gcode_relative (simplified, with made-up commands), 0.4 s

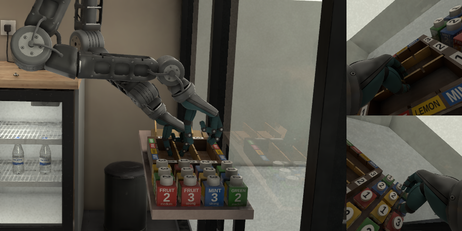R 358 -303 166, 0 0 -100, 99 17 0, 42, tips 15 18 124, 24 75 125, 6 76 125, -10 40 66. L 324 -6 40, 5 -2 -100, -100 -2 -4, 21, tips 15 -29 124, 24 -65 126, 6 -64 125, -10 -40 66. Base. Camera 116 -1829 582, 10 97 -22, 99 -10 4

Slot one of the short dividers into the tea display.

T1 G91 G1 X0.0 Y0.0 Z0.0 A0.0 B0.0 C0.0 S42.4
T2 G91 G1 X0.0 Y1.1 Z25.2
